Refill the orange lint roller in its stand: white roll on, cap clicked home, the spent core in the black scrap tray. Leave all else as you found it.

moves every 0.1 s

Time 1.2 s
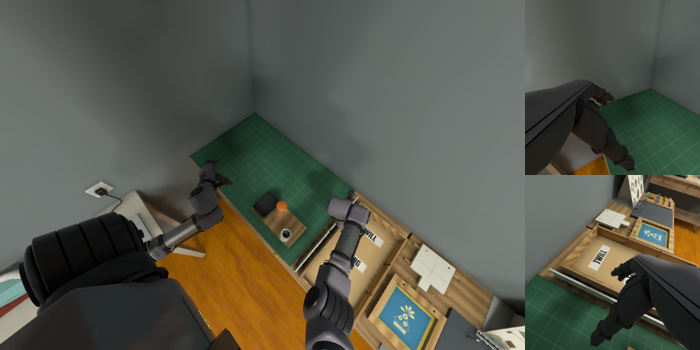C563 R595704301504589545569530434096t515488623i526605624m505606625r484606622l460602603e542632224 L460667337535584542559515420096t515512623i526395624m505394625r484394622l460398603e397642242

hold
hold
Lr501511501l500502501
Lr504542494l505524507
Lr505563467l511553495
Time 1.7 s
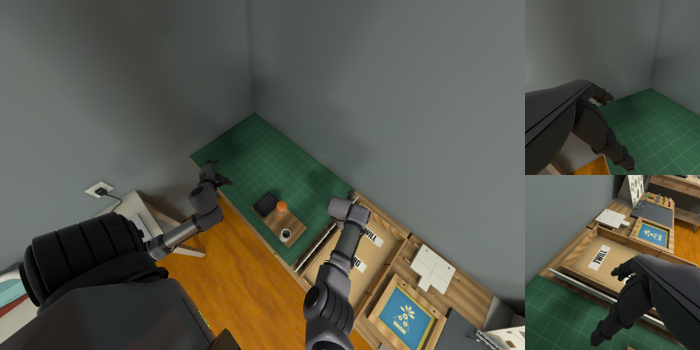C563 R595704301504589545569530434096t515488623i526605624m505606625r484606622l460602603e542632224 L460667337535584542559515420096t515512623i526395624m505394625r487425620l464414609e397642242

Lr503549448l512559467
Lr501520458l507536454
Lr500503480l501509467
Lr500501493l499498486
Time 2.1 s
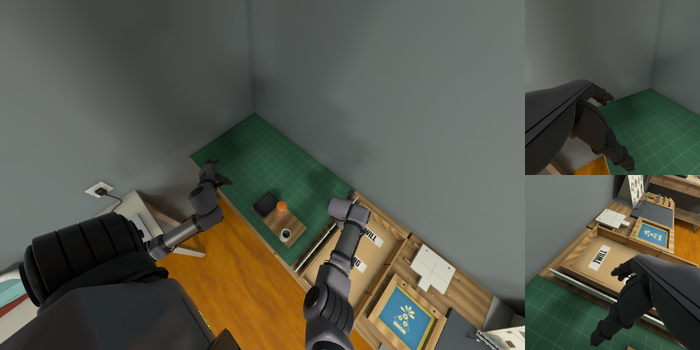C563 R595704301504589545569530434096t515488623i526605624m505606625r484606622l460602603e542632224 L460667337535584542559515420096t515512623i526395624m505394625r489460570l473463564e397642242

Lr500500495l500499494
hold
Rr501490501l500498501
Rr504458494l505476507
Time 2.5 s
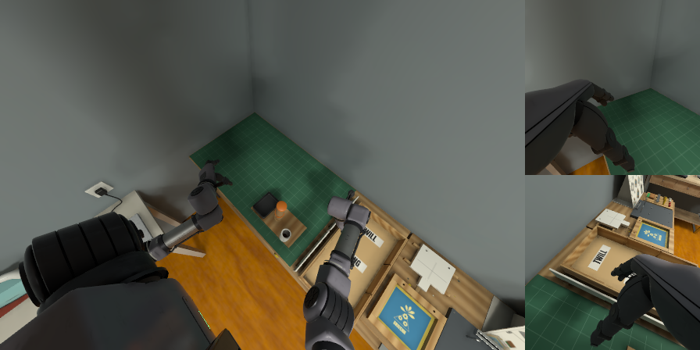C563 R595704301504589545569530434096t515488623i526605624m505606625r485598623l461600604e542632224 L460667337535584542559515420096t515512623i526395624m505394625r489460566l473462560e397642242

Rr505437467l511447495
Rr503451447l512441467
Rr501479455l507464454
Rl501491467
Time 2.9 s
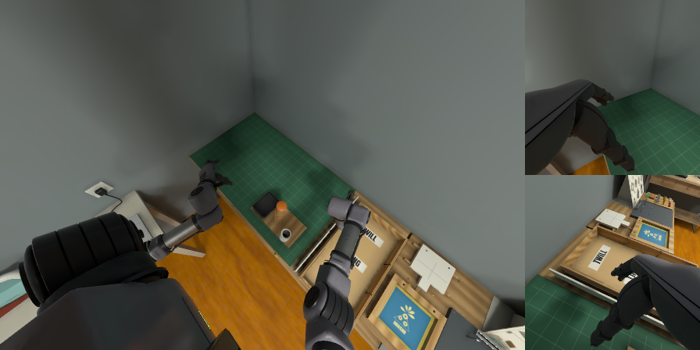C563 R595704301504589545569530434096t515488623i526605624m505606625r489540570l473536569e542632224 L460667337535584542559515420096t515512623i526395624m505394625r489460566l473462560e397642242

Rr500500493l499502486
Rl500501494
R505501502501497496500t500504501i500497501m500496500 L506500500500502499500t500497501i500503501m500504500
R513503506503491490500t500507501i499493501m500493500 L514499499500506498500t500493501i499507501m500507500
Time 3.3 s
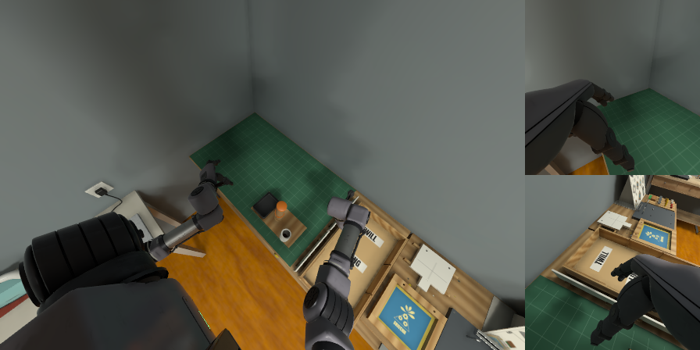C563 R596704302506589546572528437096t515490624i526604625m505604625r489540566l473538560e542632224 L461667337537583541557515419096t515511624i526396625m505396625r489460566l473462560e398642242

R522503512505484482500t500508501i499490501m500490500 L526499498499511496500t500490501i499510501m500510500
R529501518507476475500t500506500i500496500m500495500 L537498498499515494500t500489500i499510500m500510500
R530495524508470470500t500505500i500497500m500495500 L545497499499518493500t500494501i500501500m500503500
R527487527509466467500t500502500i500500499m500499500 L548498498499520492500t501476500i499511500m500512499r500500498l500500498
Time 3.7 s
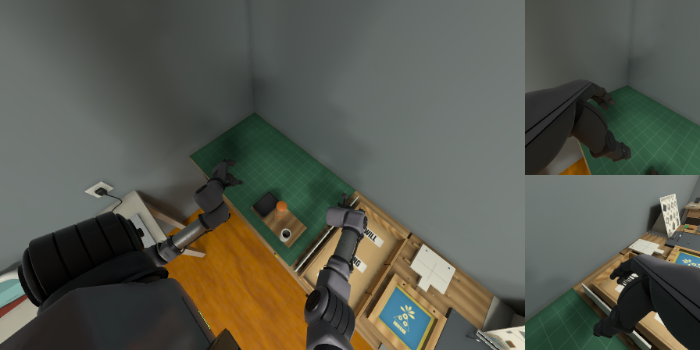C563 R608703311518579559595501469082t515499624i525596626m505596625r489540566l473538560e543633222 L477666336551580530539510408078t515498625i525406626m505406625r489460566l473462560e405646241

R518480528509465469500t500515502i499492501m500492500r500501498l500500498 L550498498499521492500t500497500i500502500m500502500r500500501l500500499
R510477525508467473500t500502500i500499500m500498500r500501500l500500499 L549497498499520492500i500502499m500502500r500500501
R505476520508470476500t500502500i500498500m500499500 L551497498498521491500r500500501l500500501
R500476517507473480500t500495499i500501499r500500501l500500501 L550497498498521491500
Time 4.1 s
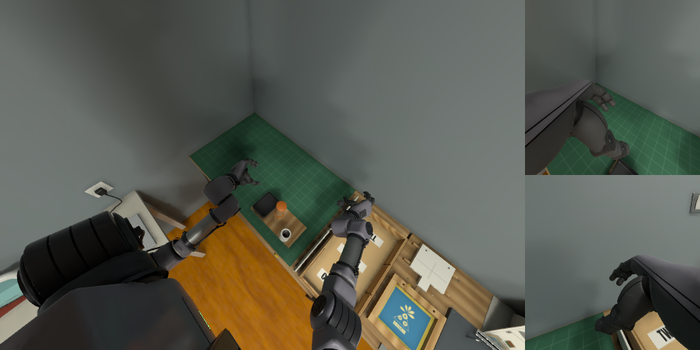C563 R612693321515565574594467511074t515503625i525592626m505593625r489540566l473538559e546634219 L499665335566574512512505401071t515496625i524410625m505410625r489460566l473462559e417651243

R497478514505475483500 L550498499499521492500
R497476511505476484500 L551498498499520492500t500501500
R495473509504475484500 L551497499499520492500
R492470507503472483500 L551498499498521492500
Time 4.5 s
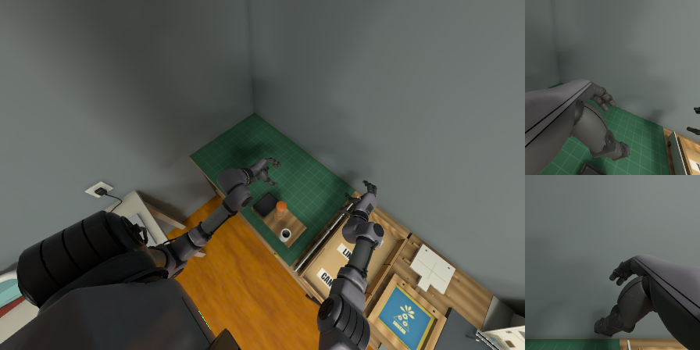C563 R609683326501559581574445539076t515501624i525592625m505593625r489540566l473538560e550634217 L520664333575566491484504401072t515497625i524410625m505410625r489460566l473462560e428654250

R489463507501466481500 L551498499498521492500
R490456503499461479500 L551498499499521492500
R490448499494457478500 L553498498499521492500
R491444495488457479500 L552498500499520492500
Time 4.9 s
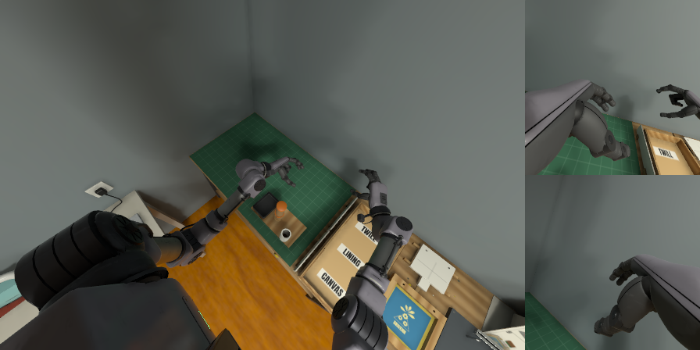C563 R604665327476566572525433570076t515501624i525592625m505593625r489540566l473538560e557629218 L541663332575557467457506410072t515497625i524410625m505410625r489460566l473462560e441654262

R491439492478460480500 L552498499498521492500
R491437491470464481500 L553498499498521493500
R488437491464472483500 L553498499499521493500
R486441491463480484500 L553498499499521492500
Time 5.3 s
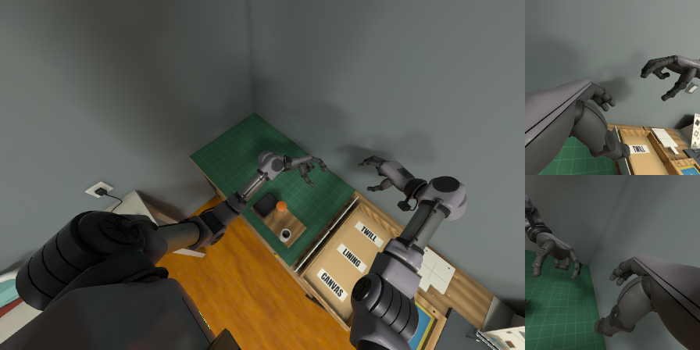C563 R599642321474593524474469591076t515501624i525592625m505593625r489540566l473538560e564612229 L563662330568548445433511426072t515497625i524410625m505410625r489460566l473462560e458650275

R484453492469487487500 L550498499499520492500
R485465495477492491500 L548498499499519493500
R490479496485496494500 L542498499499516494500
R495491499 L531499499499512496500
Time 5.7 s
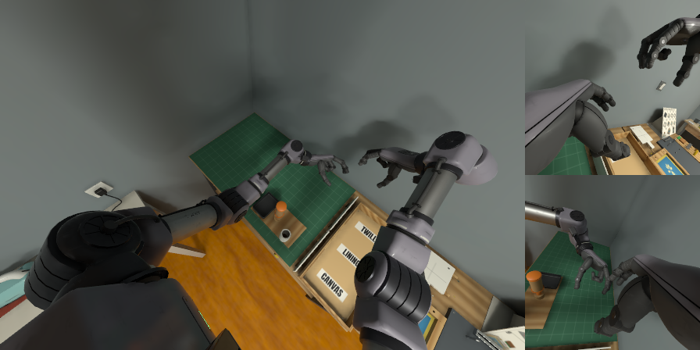C563 R595630317485599494463500593076t515501624i525592625m505593625r489540566l473538560e561596240 L581661329557541429419518445072t515497625i524410625m505410625r489460566l473462560e477637290

L517500499499507498500
L507500500
L501501500
hold
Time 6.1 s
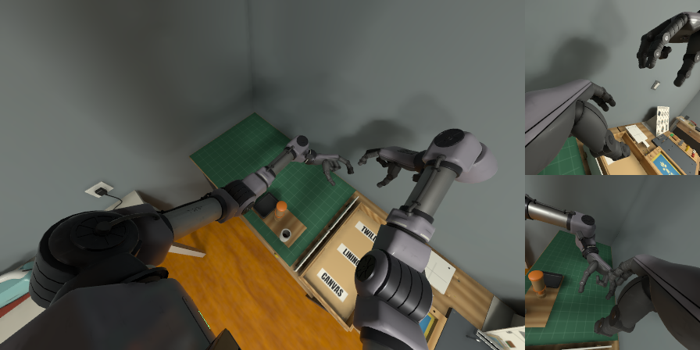C563 R595630318485599494463500593076t515501624i525592625m505593625r489540566l473538560e561595240 L584661329554540426416518448072t515497625i524410625m505410625r489460566l473462560e483630295

hold
B500498502
B499494508
B498487517
B498480526
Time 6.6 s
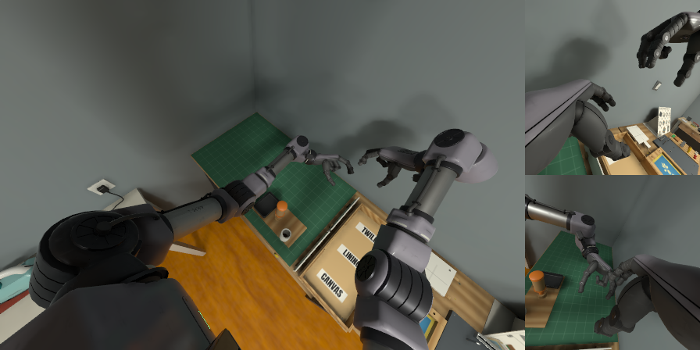C563 R595630318485599494463500593076t515501624i525592625m505593625r489540566l473538560e561595240 L584660329554540426416518448072t515497625i524410625m505410625r489460566l473462560e483630294

R500500499 B497474534
B497468542
B497462550
B497457557
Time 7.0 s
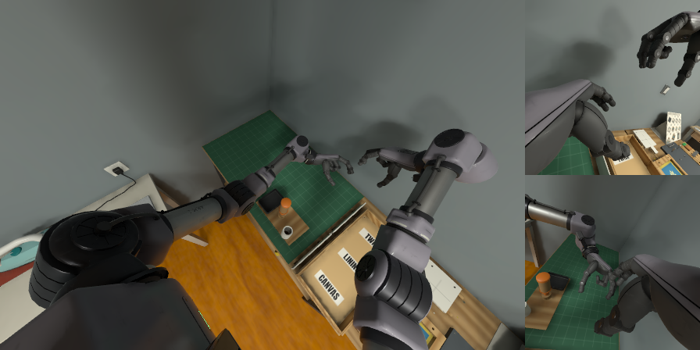C563 R595630317485599494463500593076t515501624i525592625m505593625r489540566l473538560e561595240 L584661329554540426416518448072t515497625i524410625m505410625r489460566l473462560e483630294

B496452563
B496447568
B496443574
B496440579
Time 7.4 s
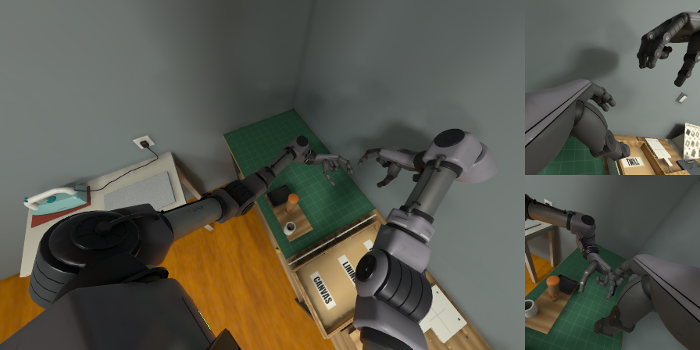C563 R595630317485599494463500593076t515501624i525592625m505593625r489540566l473538560e561595240 L584661329555540426417518448072t515497625i524410625m505410625r489460566l473462560e483630294

B496438582
B496436583
B496434586
B496432589
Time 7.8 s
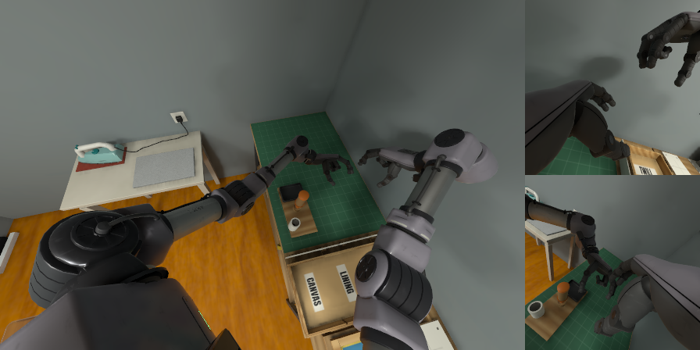C563 R595630317485599494463500593076t515501624i525592625m505593625r489540566l473538560e561595240 L584660329555540426417518448072t515497625i524410625m505410625r489460566l473462560e483630294

B497434587
B497434587
B496435584
B496437582
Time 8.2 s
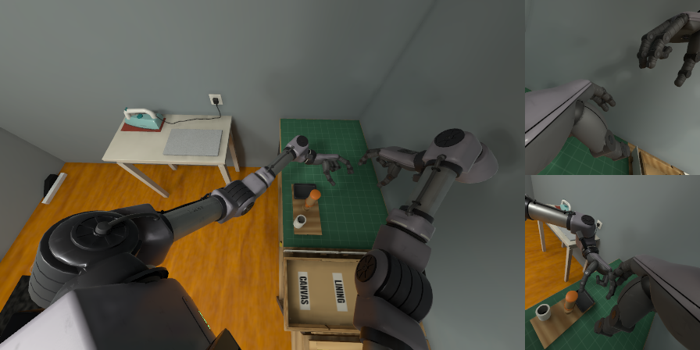C563 R595630317485599494463500593076t515501624i525592625m505593625r489540566l473538560e561595240 L584660329555540426417518448072t515497625i524410625m505410625r489460566l473462560e483630294

B496439580
B496443575
B496446571
B497451564
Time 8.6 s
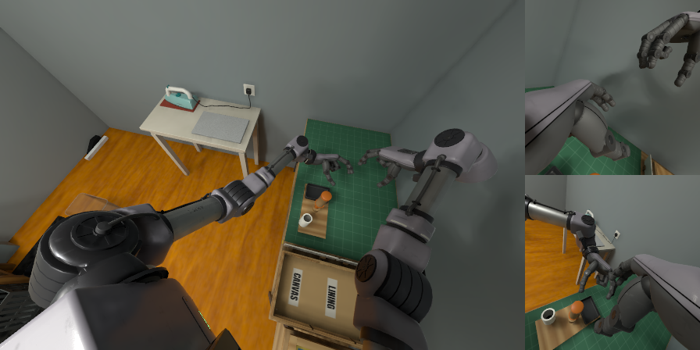C563 R595630317485599493463500593076t515501624i525592625m505593625r489540566l473538560e561595240 L584661329555540426417518448072t515497625i524410625m505410625r489460566l473462560e483630295

B497456558
B497462551
B496466544
B497472536
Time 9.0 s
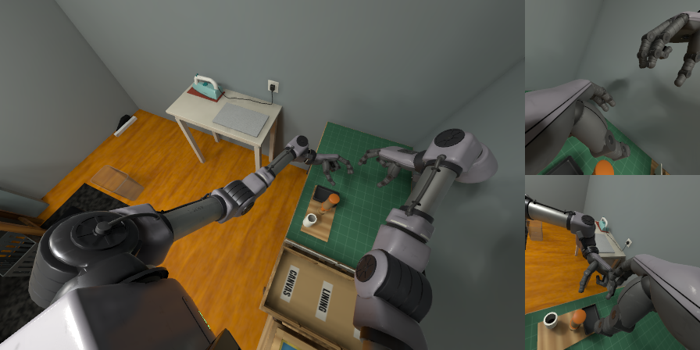C563 R595630317485599494463500593076t515501624i525592625m505593625r489540566l473538560e561595240 L584661329555540426417518448072t515497625i524410625m505410625r489460566l473462560e483630294

B497479528
B498486519
B499492510
hold
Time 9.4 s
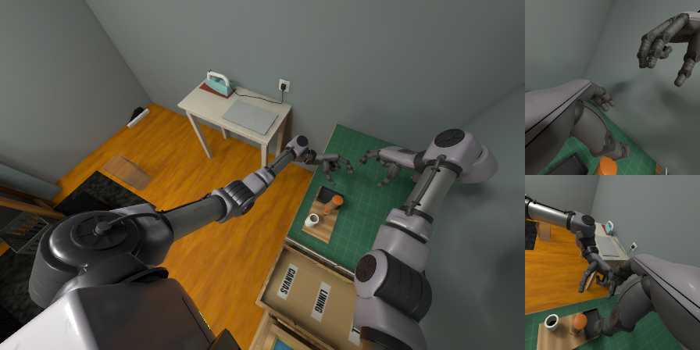C563 R595630317485599494463500593076t515501624i525592625m505593625r489540566l473538560e561595240 L584661329555540426416518448072t515497625i524410625m505410625r489460566l473462560e483630295

hold
hold
hold
hold
R500501500 L500501500
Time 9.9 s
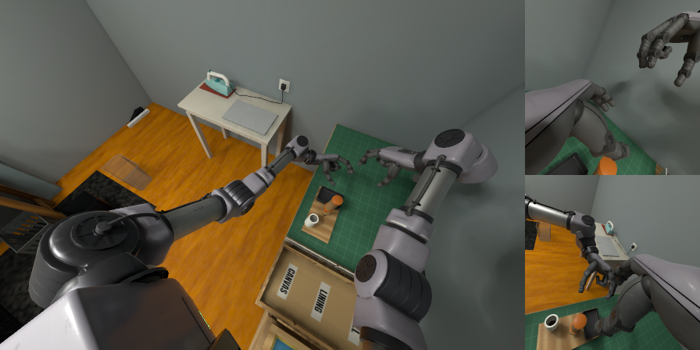C563 R595630317485599494463500593076t515501624i525592625m505593625r489540566l473538560e561595240 L584661329554540426416518448072t515497625i524410625m505410625r489460566l473462560e483630294

R500505500e500505500 L500505500e500505500
R500511500e500511500 L500511500e500511500
R500517500e500517500 L500517500e500518500
R500521500e500521500 L500521500e500521500
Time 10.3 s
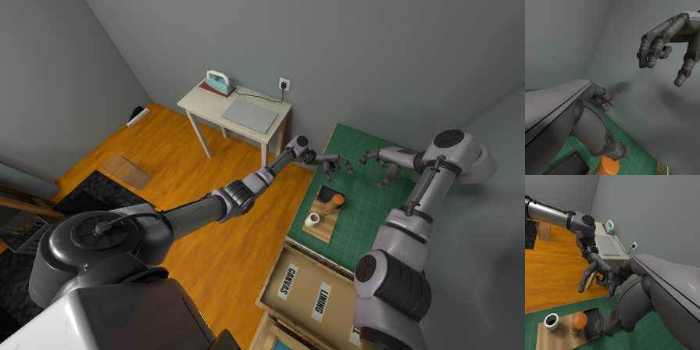C563 R595630317485599494463500593076t515501624i525592625m505593625r489540566l473538560e561595240 L584661329554540426416518448072t515497625i524410625m505410625r489460566l473462560e483630295

R500525500e500524500 L500525500e501522501
R500528500e500524499 L500528500e501520502
R500526500e500523500 L500525500e501520501
R500524500e500523500 L500523500e500521500
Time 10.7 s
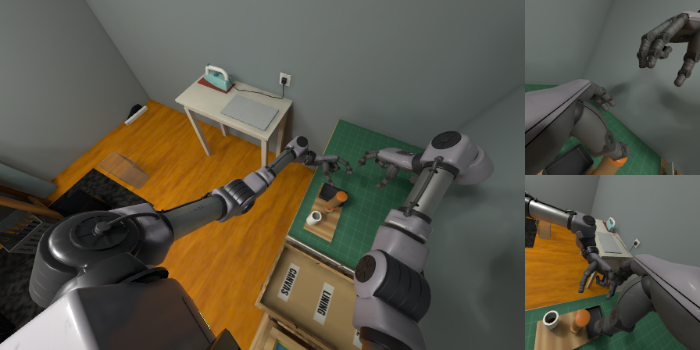C563 R595632317485599494463500593076t515501624i525592625m505593625r489540566l473538560e561596240 L584662329554540426416518448072t515497625i524410625m505410625r489460566l473462560e484630295

R500520500e500521500 L500520500e500522500
R500520500e500521500 L500521500e500521500
R500520500e500521500 L500521500e500522500
R500521500e500521500 L500521500e500521500
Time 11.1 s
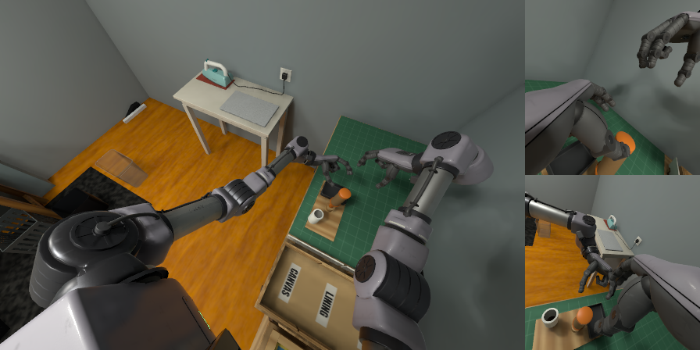C563 R595632317485599494463500593076t515501624i525592625m505593625r489540566l473538560e561596240 L584662329554540426416518448072t515497625i524410625m505410625r489460566l473462560e484630295

R500520500e500521500 L500520500e500522500
R500521500e500521500 L500521500e500522500
R500522500e500522500 L500522500e500522500
R500523500e500522500 L500523500e500522500
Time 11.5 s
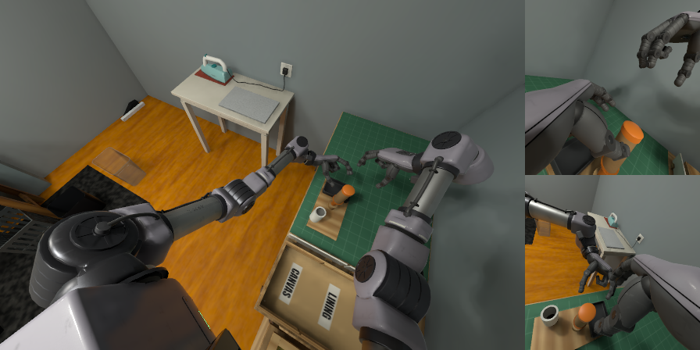C563 R595632317485599494463500593076t515501624i525592625m505593625r489540566l473538560e561596240 L584662329554540426416518448072t515497625i524410625m505410625r489460566l473462560e484630295

R500521500e500522500 L500521500e500522500
R500520500e500521500 L500520500e500522500
R500520500e500521500 L500520500e500522500
R500522500e500522500 L500522500e500522500
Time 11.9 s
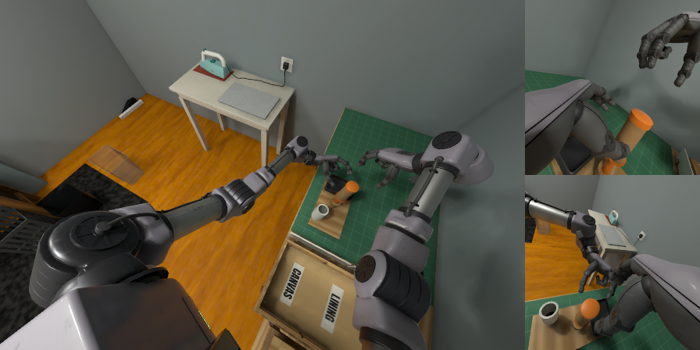C563 R595632317485599494463500593076t515501624i525592625m505593625r489540566l473538560e561596240 L584662329554540426416518448072t515497625i524410625m505410625r489460566l473462560e484630295

R500522500e500522500 L500522500e500522500
R500520500e500521500 L500521500e500523499
R500515500e500519501 L500515500e499523498
R500509500e500514501 L500510500e499517498
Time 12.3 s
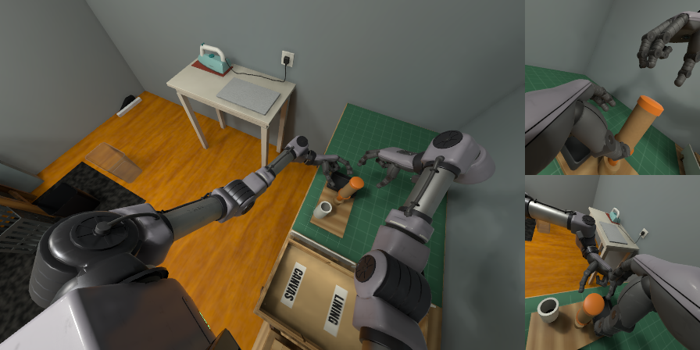C563 R595631317485599494463500593076t515501624i525592625m505593625r489540566l473538560e561596240 L584661329554540426416518448072t515497625i524410625m505410625r489460566l473462560e483630295

R500505500 Le499509499
hold
hold
L500501500
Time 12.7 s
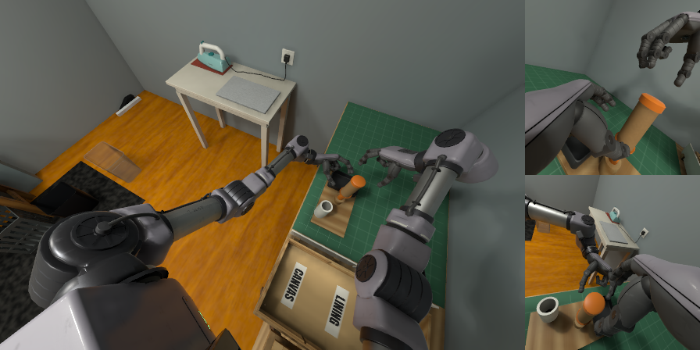C563 R595630317485599494463500593076t515501624i525592625m505593625r489540566l473538560e561595240 L584660329554540426416518448072t515497625i524410625m505410625r489460566l473462560e483630294

hold
R499502500t500502500i500497500m500498500 L500501499t500499500i500503500m500502500
R497509500t500505500i499494500m500495500 L502506493t500496500i499506500m500505500
R494517499499500501500i499494500m500495500 L505511485500500501500i499506500m500505500
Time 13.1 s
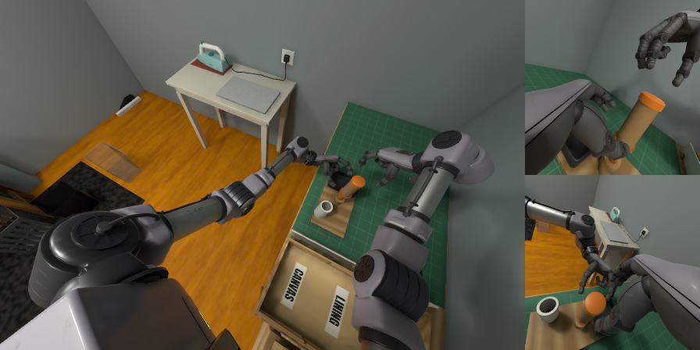C563 R594632317485599494463500593070t515504624i524588625m505590625r489540566l473538560e561596240 L584662327554540426416518448066t515495625i524414625m505413625r489460566l473462560e483631294

R492525498t500505500i499494500m500495500 L509515478t500496500i499506500m500505500
R492527498500500501500t500505500i499494500m500495500 L511515477499500501500t500496500i499506500m500505500
R494523499i499494500m500495500 L509512482t500496500i499505500m500505500
R496517499t500504500i499495500m500495500 L508508487t500496500i500505500m500505500
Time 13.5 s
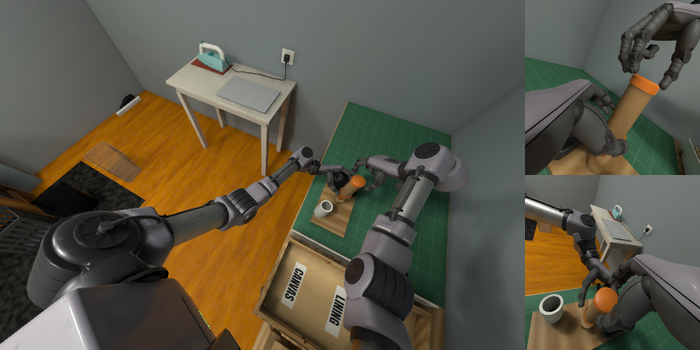C563 R591642317483598493463500593058t515509624i524581625m505583625r489540566l473538560e558602239 L588667319554540426416516448055t515490625i523421625m505419625r489460566l473462560e485633288

R498510500t500504500i500495500m500495500 L505505492t500496500i500505500m500505500
R499505500t500504500i500495500m500495500 L503503495t500496500i500505500m500505500
Rt500504500i500495500m500495500 Lt500496500i500504500m500505500
Rt500504500i500496500m500495500 Lt500495500i500504500m500505500
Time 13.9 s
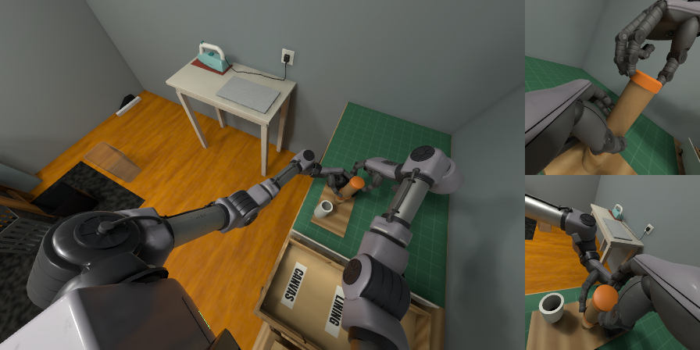C563 R591644317483598493463500593047t515514624i523575625m505577625r489540566l473538560e558603239 L589668317554540426416516448044t515485625i523426625m505426625r489460566l473462560e486633287

Rt500504500i500496500m500495500 L500501501t500495500i500504500m500505500
Rt499500500i500501500m500495500 Lt500495500i500499500m500505500
Rt500499500i500501500m500495500 L500502500t499500500m500505500
Rm500495500 Lt500499500i500501500m500501500
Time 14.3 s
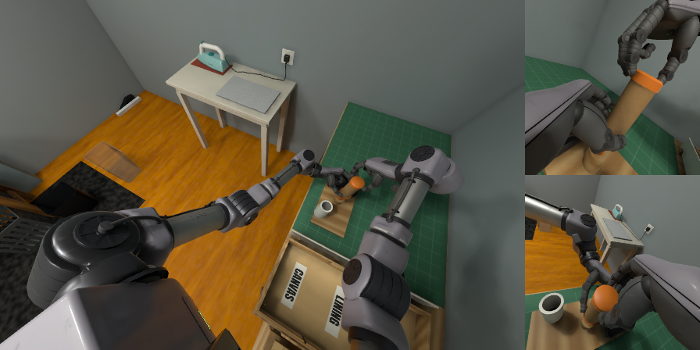C563 R591644317483598493463500593044t515514625i523575625m505571625r489540566l473538560e558603239 L589668318554540426416516448041t515484625i523426625m505430626r489460566l473462560e487633287

Rm500495500 L500502500t500494499i500503500m500502499r500500499
Rm500495500 Lt500489498i500505499m500504498r500500497l500500498
Rt500503500i500499500m500499500 Lt501487498i500506499m500505498
Rt500508499i500497500m500498499r500500499l500500499 Lm500506498r500500497l500500497
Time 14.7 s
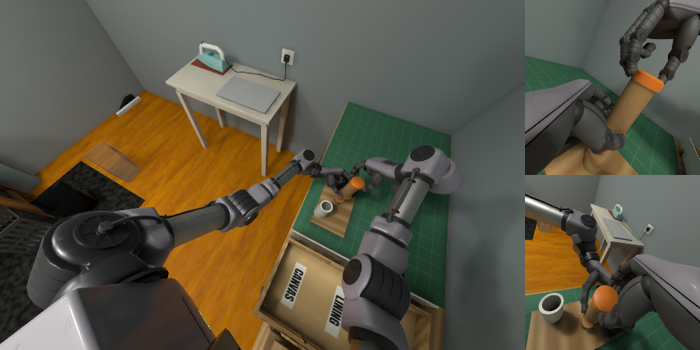C563 R591643317483598493463500593042t515514625i523575625m505568626r489540566l473538560e558603239 L590669318554540426416517448037t516481624i523427625m505430625r489460564l473462558e487633287

Rt501513498i500495499m500497498r500500497l500500497 Lt500489498i499507499m500507498r500500497
Rt501511499m500495498 Lr500500497l500500498
Ri500495499m500494498r500500497l500500498 Lr500500497l500500498
Rt501520496i499490498m500490496r500500497l500500498
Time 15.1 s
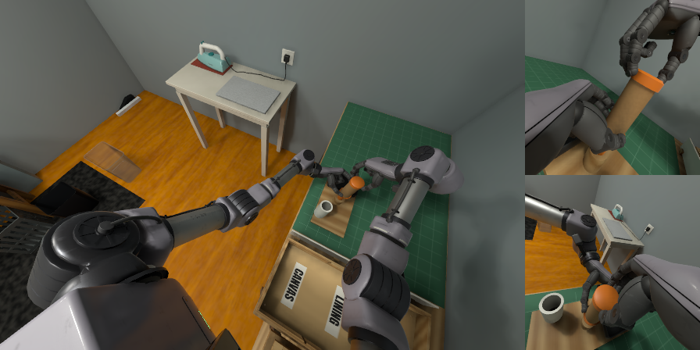C563 R591644317483598493463500593039t515517624i523574625m505568625r489540562l473538556e558603239 L590669318554540426416517448037t515481624i523428625m505430625r489460560l473462555e487633287

Rt502531492i499485497m500485494l500500498 Lr500499497l500499498
Rt503532491i499484496r500500497l500500498
R500498500t503533491i499482496m500483494l500501498 Lr500499498l500499498
Rm500482493r500501497l500501498
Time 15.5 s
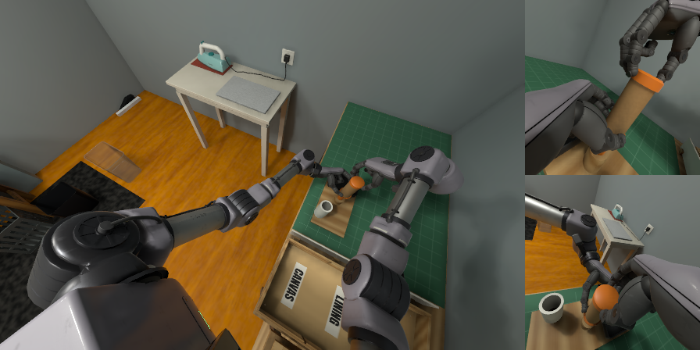C563 R591644317483598494463500593037t514518624i523573625m505567625r489541559l473538554e558603239 L590668318554540426416517448037t515481624i523428625m505430625r488459557l473461553e487633287

R500497500t504536489i498481496m500481493l500501498 Lr500499499l500499498
R500495500t505541485i498479494m500480491r500501498l500501498
R500492500t506545483i498477493m500478490r500501498
R500490500t506546482l500501499
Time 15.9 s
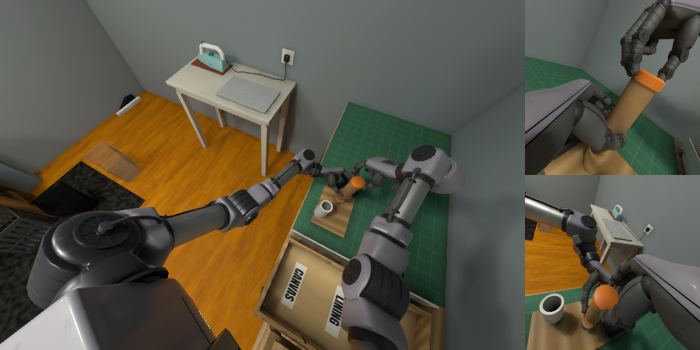C563 R591642317483598494463500593037t514518624i523572625m505566625r488542556l472540551e558603239 L590668318554540426416517448037t516481624i523428625m505430625r488458556l472460551e487633287

R500488500r500501499
R501486501 L499504499
R500486500t507547480i498472491m500475488
R500491499
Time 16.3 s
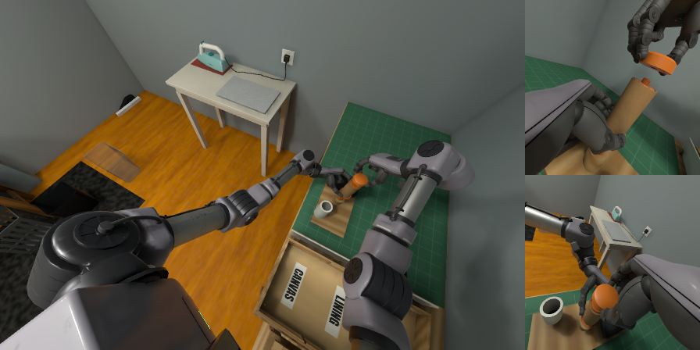C563 R591637317483598494463500593034t514520624i523572625m505565625r488543556l472540551e558602239 L589669318554540426416516448037t516481624i523428625m505430625r488458556l472460551e487633287

R499493499
R500496500
hold
hold
hold
